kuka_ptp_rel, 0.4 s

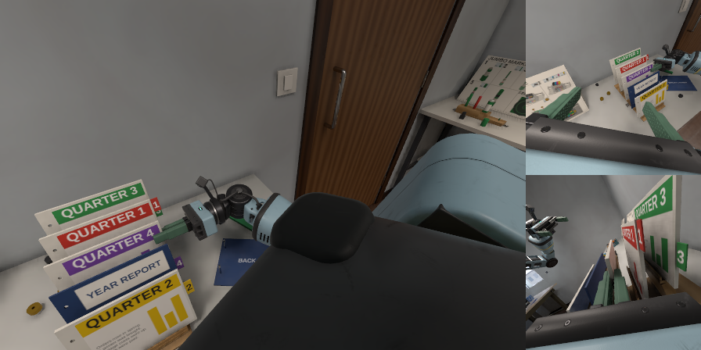R joints 29 30 -9 88 -62 64 -63, 506 -198 168, 34 94 0, 89 -32 -32, 6. L joints 57 56 -19 135 -104 66 -6, 445 185 383, 60 -64 -48, -80 -52 -29, 110. Torso joints 485. Base. Head -53 38. Camera 108 -68 619, 48 -62 -62, -79 -61 0

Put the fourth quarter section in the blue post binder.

R: PTP_REL {A1 0.85, A2 0.83, A3 -0.04, A4 1.37, A5 -0.04, A6 -0.56, A7 2.17}
R: GRIP(0.0)
